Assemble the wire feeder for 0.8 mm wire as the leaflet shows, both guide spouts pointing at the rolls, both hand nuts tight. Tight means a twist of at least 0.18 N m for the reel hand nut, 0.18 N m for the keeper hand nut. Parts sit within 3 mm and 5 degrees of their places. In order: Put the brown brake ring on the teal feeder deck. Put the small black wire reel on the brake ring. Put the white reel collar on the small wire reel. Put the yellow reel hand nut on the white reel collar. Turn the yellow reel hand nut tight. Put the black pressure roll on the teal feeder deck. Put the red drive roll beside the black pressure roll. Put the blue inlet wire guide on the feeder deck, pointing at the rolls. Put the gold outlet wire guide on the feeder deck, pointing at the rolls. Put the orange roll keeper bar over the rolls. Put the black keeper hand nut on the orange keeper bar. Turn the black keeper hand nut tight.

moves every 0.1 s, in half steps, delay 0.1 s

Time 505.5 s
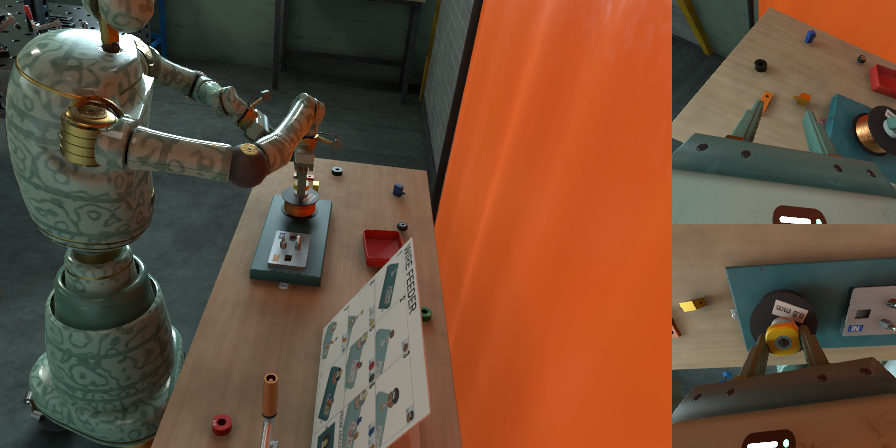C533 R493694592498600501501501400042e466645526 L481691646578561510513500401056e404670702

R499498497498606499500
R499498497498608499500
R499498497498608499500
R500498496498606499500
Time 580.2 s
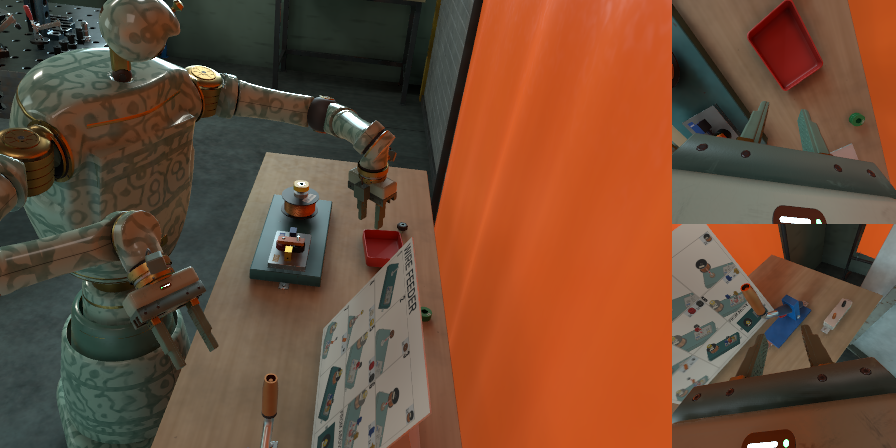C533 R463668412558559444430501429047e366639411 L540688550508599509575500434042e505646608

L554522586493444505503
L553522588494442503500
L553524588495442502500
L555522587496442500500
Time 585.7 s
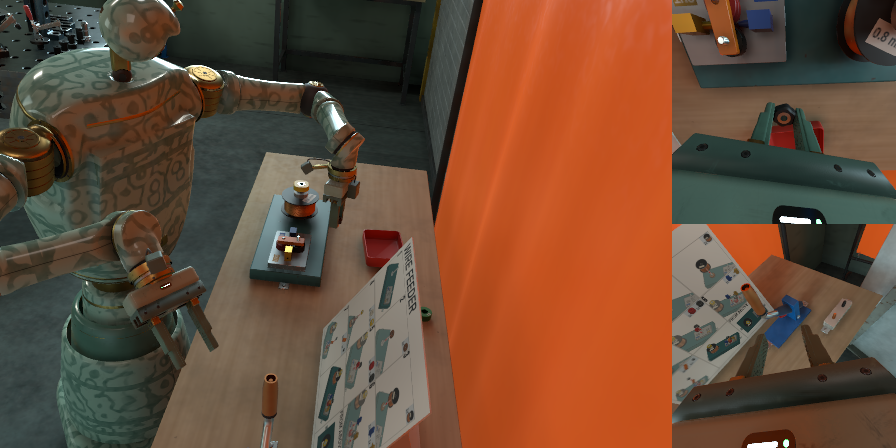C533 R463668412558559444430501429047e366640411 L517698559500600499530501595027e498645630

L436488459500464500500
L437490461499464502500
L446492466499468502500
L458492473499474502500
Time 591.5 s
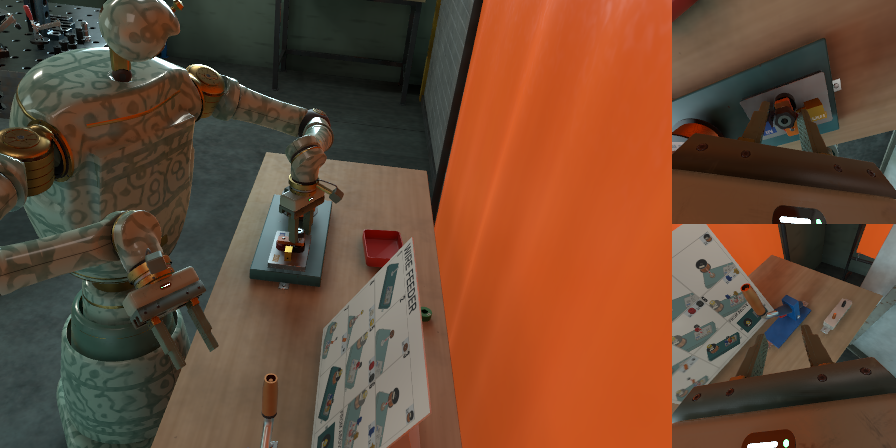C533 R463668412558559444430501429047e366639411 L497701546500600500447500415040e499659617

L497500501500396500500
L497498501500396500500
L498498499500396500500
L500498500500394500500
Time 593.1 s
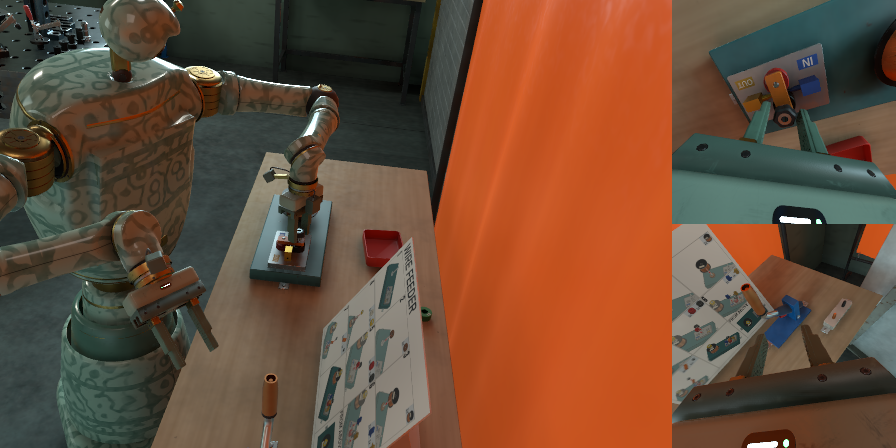C533 R463668412558559444430501429047e366640411 L497701546501600500553500585027e503643618

hold
L498500499500500500500
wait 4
L498500499500544500500
L500500500500588500500
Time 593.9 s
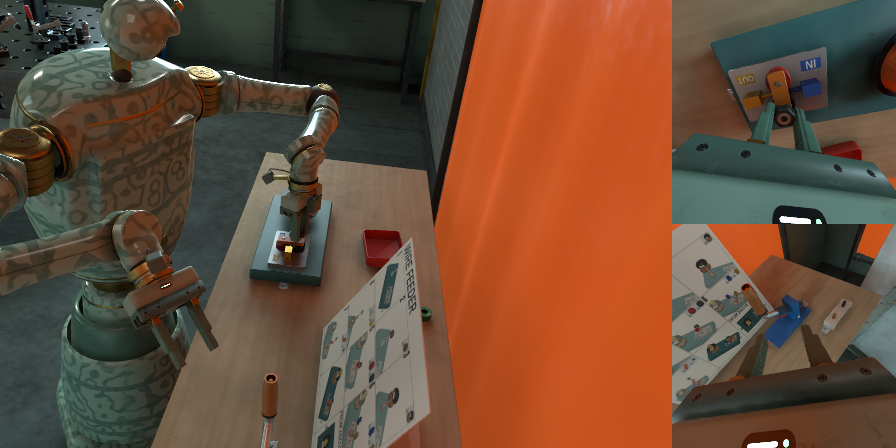C533 R463668412558559444430501429047e366640411 L497701546501600500550500587027e503642618

L500500500500604500500
L500500500500604500500
L500500500500604500500e496524500
L500500500500604500500
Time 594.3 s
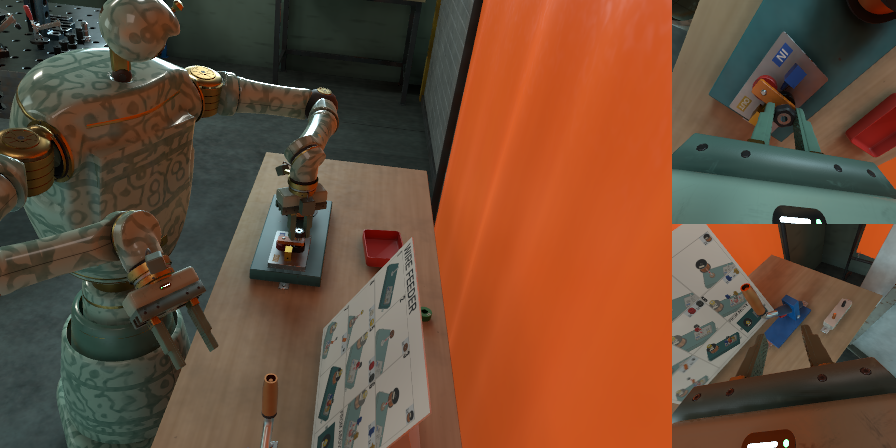C533 R462668412558559444430501429047e366640411 L497701546500600500595500532027e503645618

L502500501500604500500
L502500501500604500500
L502500501500604500500
L502500501500602500500
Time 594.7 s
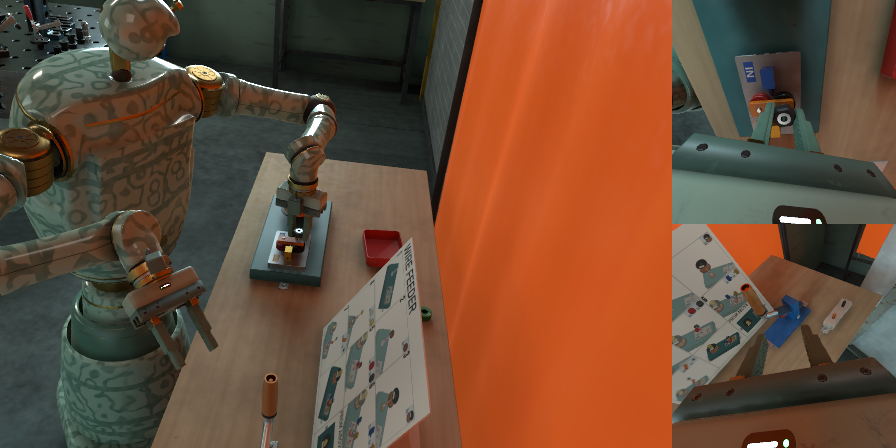C533 R462668412558559444430501429047e366639411 L497701546500600500589500454027e502650618

L504500502498604499500
L504500500498604499500
L504500500501604498500e493526496
L504500500499604497500
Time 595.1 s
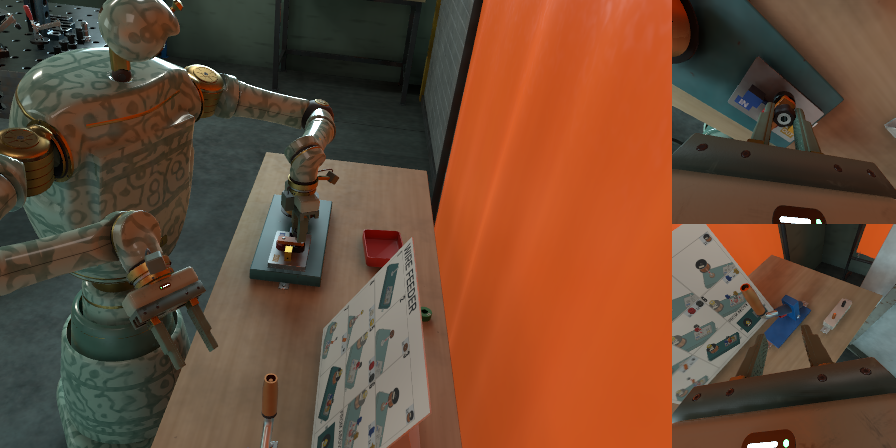C533 R462668412558559444430501429047e366639411 L496701546500600500530500405027e501653618

L504500500498604499500
L504500500498604499500
L505500498498604499500
L505500498498602499500
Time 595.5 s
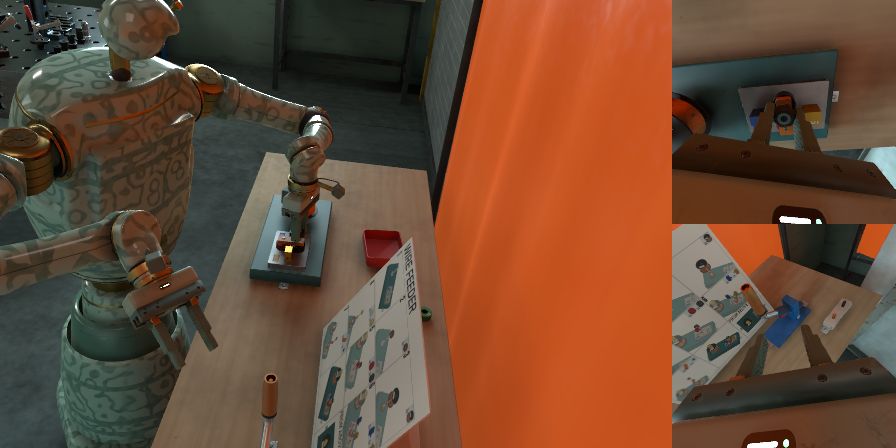C533 R462668412558559444430501429047e366639411 L496701546500600501453500412027e499658617

L505500498498602499500e491530495
L505500498498604499500
L505500498498604499500
L505500498498596499513
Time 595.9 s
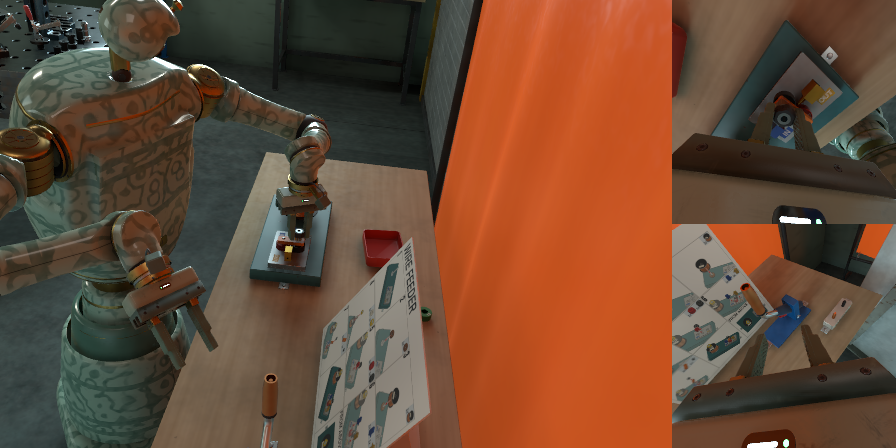C533 R462668412558559444430501429047e366640411 L496701546500600501404500472027e498664616

L505500498498560499500
L501500498498514499500
L498498499500460500500e501496503
L497500501500418500500
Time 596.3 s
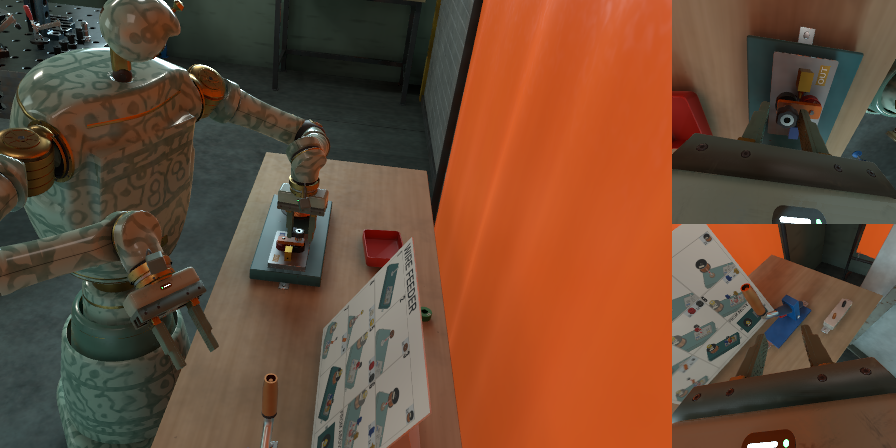C533 R463668412558559444430501429047e366640411 L497701545501600500401501516040e497667615

L499500502500400500500
L499498502499398502500
L500498500500398500500e508480507
L497498501500398500500
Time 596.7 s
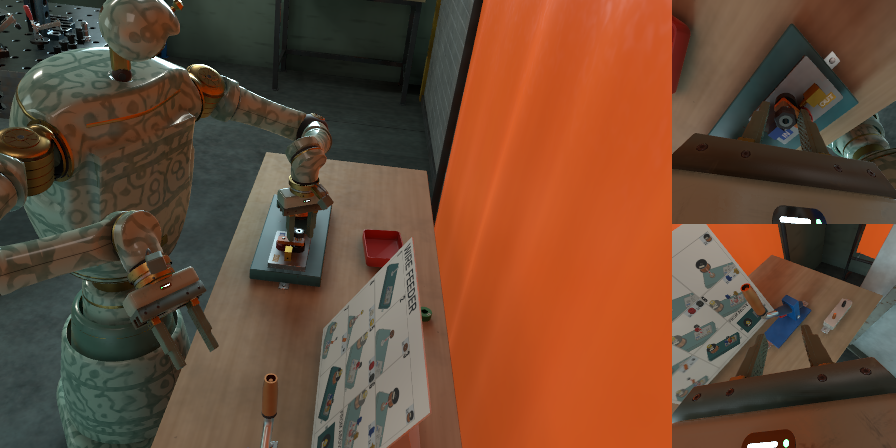C533 R463668412558559444430501429047e366639411 L497701546500600500414500449040e498662616

L497498501500400500500
L499498502500398500500
L499500502500398500500
L498500499500398500500e504486502
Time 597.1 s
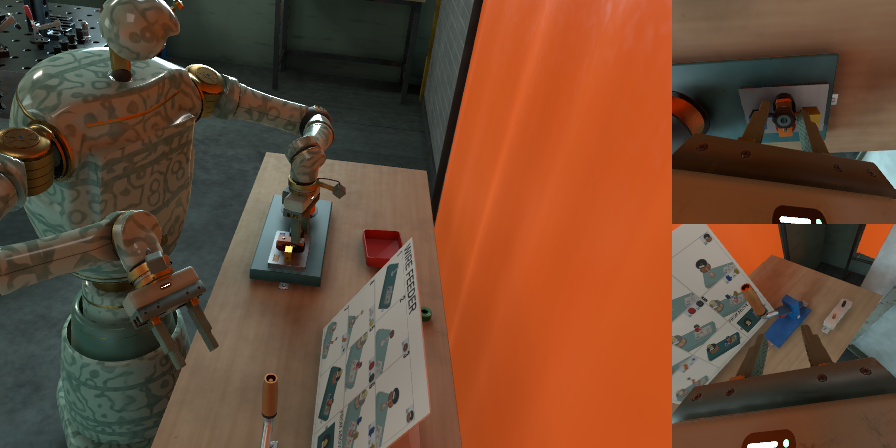C533 R463668412558559444430501429047e366639411 L497701546500600500474500403040e500657617

L498498499500398500500
L497500501500398500500
L499498502500400500500
L500498500500400500500
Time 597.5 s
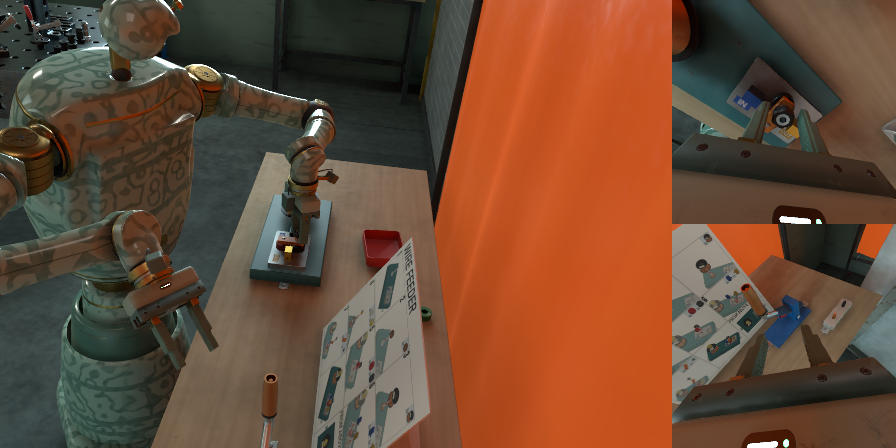C533 R463668412558559444430501429047e366639411 L497701546501600500550500414040e501653618

L498500499500398500500
L497500501500398500500e504488502
L499498502499398502500
L500498500499398502500
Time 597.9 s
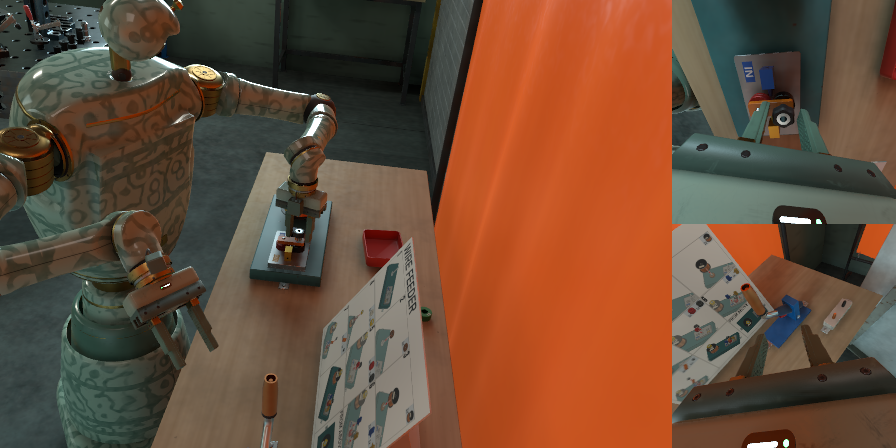C533 R463668412558559444430501429047e366639411 L497701546501600500596499474040e502649618

L498498499500398500500
L498500499500398500500
L498500499500398500500
L499498502500404500460
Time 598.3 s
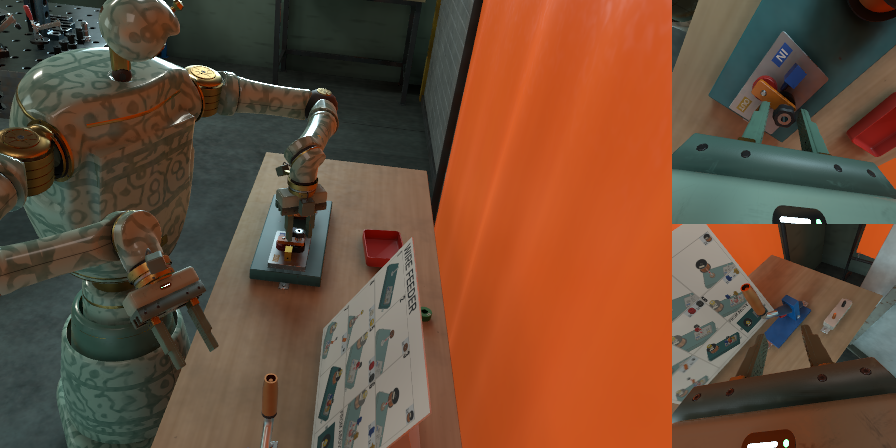C533 R463668412558559444430501429047e366639411 L497701546501600500587500549040e503645618

L499498502500440500500
L500498500500480500500
hold
hold
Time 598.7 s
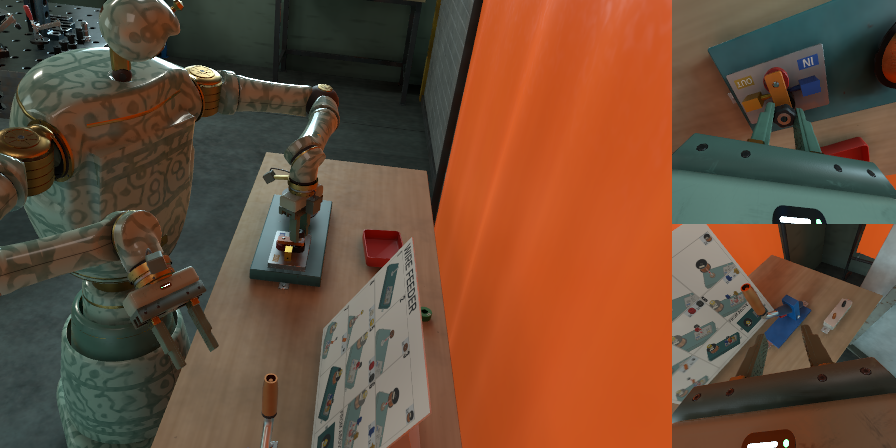C533 R463668412558559444430501429047e366639411 L497701546501600500556499583027e503642618

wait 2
L498498499500544500500
L498500499500588500500e497520501
L500500500500602500500
L500500500500604500500
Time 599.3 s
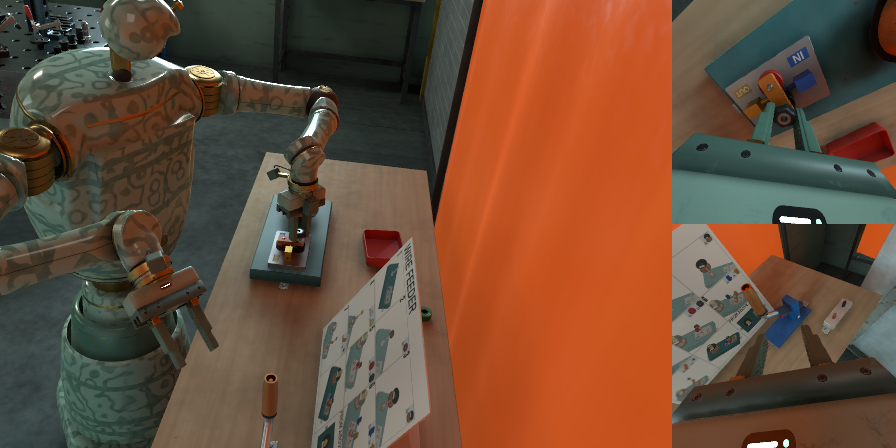C533 R463668412558559444430501429047e366639411 L497701546501600500579499561027e503644618

L500500500500604500500
L500500500500602500500
L502500501500602500500
L502500501500602500500
